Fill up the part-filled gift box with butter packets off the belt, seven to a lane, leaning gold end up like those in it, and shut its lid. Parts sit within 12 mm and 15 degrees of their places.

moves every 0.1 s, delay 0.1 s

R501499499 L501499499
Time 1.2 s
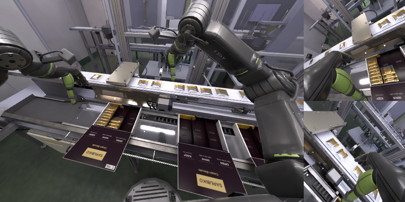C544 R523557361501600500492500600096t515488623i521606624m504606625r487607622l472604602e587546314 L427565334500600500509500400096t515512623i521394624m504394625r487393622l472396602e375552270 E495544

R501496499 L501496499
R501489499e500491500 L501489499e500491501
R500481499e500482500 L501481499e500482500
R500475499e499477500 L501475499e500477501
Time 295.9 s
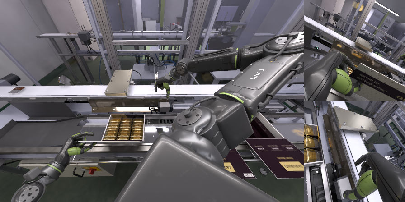C545 R517604376500600491428506569052t515501624i515593625m506543574r490540566l479539559e589525322 L430616306575537555554516417019t515478623i515431624m506457568r490460560l479460555e398595187 E444545

L501499532488500493500t500496500i500504500r500499499e492474542
L501502532489500494500
L501506531490499494500t500496500i500504500
L500509529491499495500t500496499
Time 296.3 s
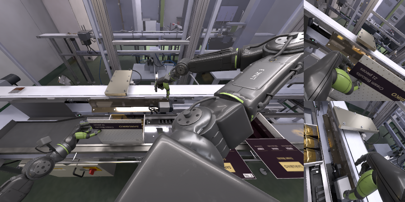C545 R517604376500600491428506569052t515501624i515593625m506543574r490540566l479539559e589525321 L431616322580537548554492416013t515473624i515435624m506456565r490458558l479459553e393584205 E444545

L500512527492500495500t500499500i500501500m500500502r499500501l501501501
L500514524492500495500t500504501i500494501m500501505r500500502l500500503
L501516521492500495500t500508501i500491501m500500504r500501507l500501505
L501517519493500496500t500508501i500491501m500502505
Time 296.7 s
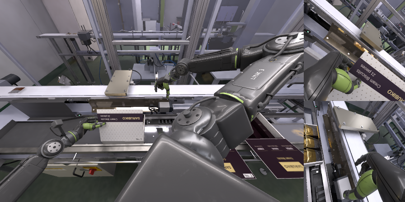C545 R517604376500600491428506569052t515501624i515593625m506543574r490540566l479539559e589525321 L431621334583536543552477418011t515472624i516436625m506456567r490459559l479459554e399587218 E444545

L501518515493499496500m500501504
L501516513494499496500t500504500i500496500m500501504r500500502l500500501
L501515510495500497500m500499503
L501514507495500497500t500502500i499498500l500501501
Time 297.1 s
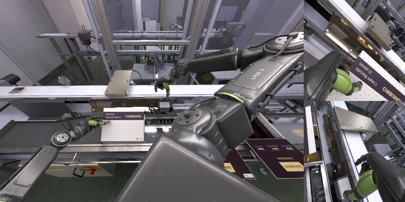C545 R517604376500600491428506569052t515501624i515593625m506543574r490540566l479539559e589525321 L432629341585535539551465421022t515479624i516426626m506458573r490459566l479460558e406590228 E444545

L500511505496499497500
L501508503497499498500t500501500
L501504501
hold
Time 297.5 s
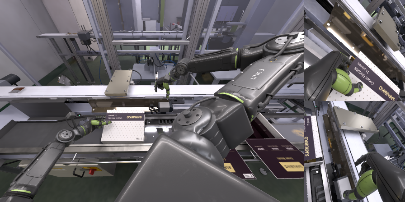C545 R517604376500600491428506569052t515501624i515593625m506543574r490540566l479539559e589525321 L432634343586534538549459423026t515481624i515424626m507457574r490459566l478461559e411591233 E444545

Li501501499m499499500
hold
Li501502499
Li500501500m500500501
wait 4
L501501499i500501501
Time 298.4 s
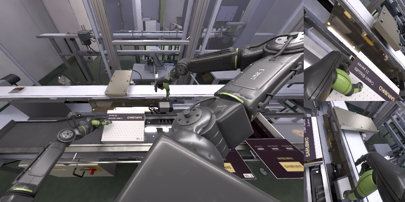C545 R517604376500600491428506569052t515501624i515593625m506543574r490540566l479539559e589525321 L432635344586534537550458424026t515482624i515424625m506456574r490459566l478461559e411591233 E444545

L501503499
L501504499
L500497499i500502500
Lm501500501
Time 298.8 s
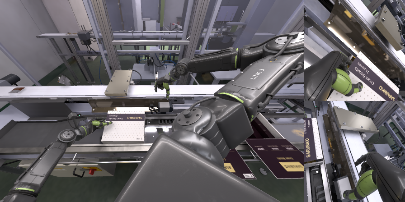C545 R517604376500600491428506569052t515501624i515593625m506543574r490540566l479539559e589525321 L432636344586534537549458424026t515482624i515424626m506456574r490459566l478461559e412592233 E444545

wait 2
Li500500499
Lm499500500
L501498498
L500497498
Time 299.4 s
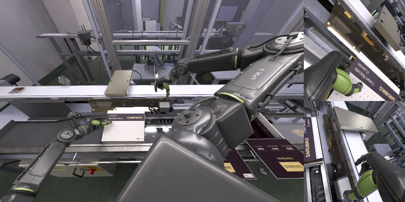C545 R517604376500600491428506569052t515501624i515593625m506543574r490540566l479539559e589525321 L432635344586534537550458424026t515482624i515425625m506457575r490459566l478461559e411592233 E444545

L498496498
L494497497
L491498495
L490499494
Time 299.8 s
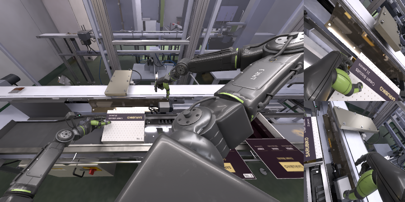C545 R517604376500600491428506569052t515501624i515593625m506543574r490540566l479539559e589525321 L430634343586534538550458424026t515482624i515425625m506457575r490459566l478461559e410591233 E444545

L491499494
L491499495
L491499495
L491499495
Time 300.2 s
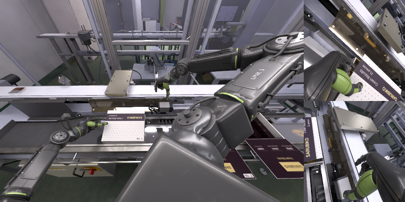C545 R517604376500600491428506569052t515501624i515593625m506543574r490540566l479539559e589525321 L427634341586534538550458424026t515482624i515425625m506457575r490459566l478461559e410592231 E444545

L489498495
L487497494
L488497494
L494498496
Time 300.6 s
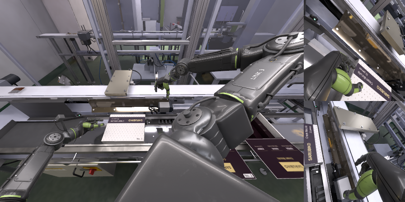C545 R517604376500600491428506569052t515501624i515593625m506543574r490540566l479539559e589525321 L421634339586534538550458424026t515482624i515425625m506457575r490459566l478461559e409591230 E444545

hold
hold
L494494496
L487489494
